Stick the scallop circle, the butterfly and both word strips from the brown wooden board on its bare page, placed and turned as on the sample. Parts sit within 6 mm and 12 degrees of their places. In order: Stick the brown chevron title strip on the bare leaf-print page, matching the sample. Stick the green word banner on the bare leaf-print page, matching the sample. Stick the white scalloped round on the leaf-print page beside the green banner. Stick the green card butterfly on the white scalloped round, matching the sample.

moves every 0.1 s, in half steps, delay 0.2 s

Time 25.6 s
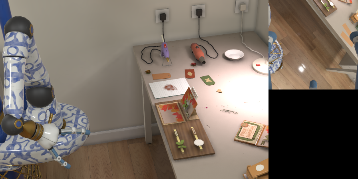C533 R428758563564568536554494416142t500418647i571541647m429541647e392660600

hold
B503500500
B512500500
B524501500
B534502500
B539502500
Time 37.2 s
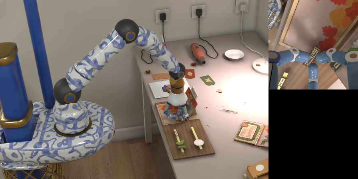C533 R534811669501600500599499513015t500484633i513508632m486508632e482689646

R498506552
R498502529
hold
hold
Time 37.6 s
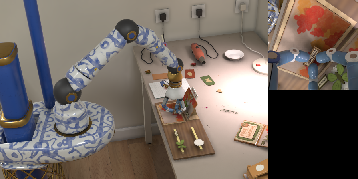C533 R533813682500600500599500513015t500484633i513508632m486508632e482693654

hold
R508506502
R516510504500502500500
R520512507
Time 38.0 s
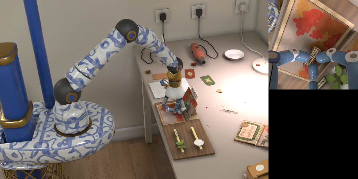C533 R533813682501600500599499513015t500484633i513507632m486508632e482693655

R516510507499502498500
R508512502
R503510501
hold
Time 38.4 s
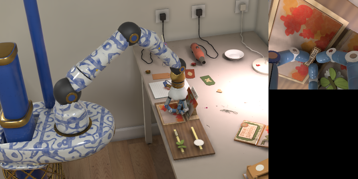C533 R536816684501600500599499512015t500484633i512508632m486508632e484697656

hold
Rt500499500i501500500m499500500
Rt500497500i503502500m497501500
Rt500496501i505503501m496502501
Rt500496501i506503501m496503501
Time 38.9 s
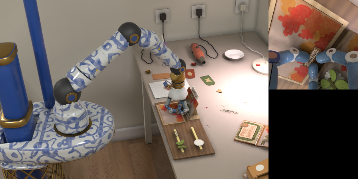C533 R536816684501600500599499512015t500484632i512508632m486508632e484697657

Rt500497501m496503501
Rt500497501
Ri503501501m497502501
hold
Rt500498501
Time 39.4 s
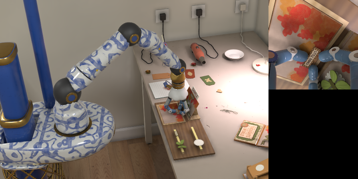C533 R537816684501600500599499512024t500480632i517510632m482510632e484697657

hold
Rt500498502i502501502
R499494498
R495486499m499501502
R485488497500498500500t500501500i500500501m501500500
R477498497500496500500i499499499m501499500
R485510497t500502499i498499499
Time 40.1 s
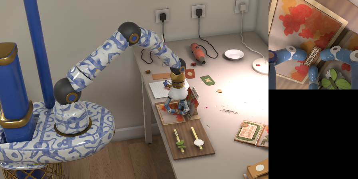C533 R536815684501600500599499512029t500478634i519511634m481511633e483696656

R495514499t500501499
hold
R497508499
Rm500500501
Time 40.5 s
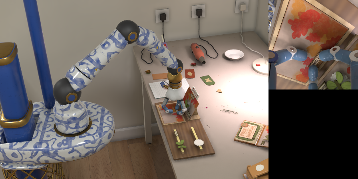C533 R533816683502600500599498514026t500479633i518510632m482510632e482695656

hold
R499506498
R499494494
R496480486t500498500i502501502m499501501
R495466464i502501501
R492460440i501501500
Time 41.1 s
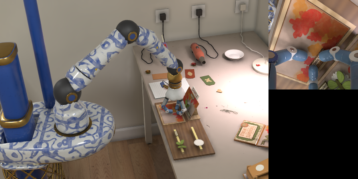C533 R533815683501600500599499514025t500480633i518510633m482510633e482694656

R494470418500500500500
R496486407502498499500
R496494403
R496494403499498498500
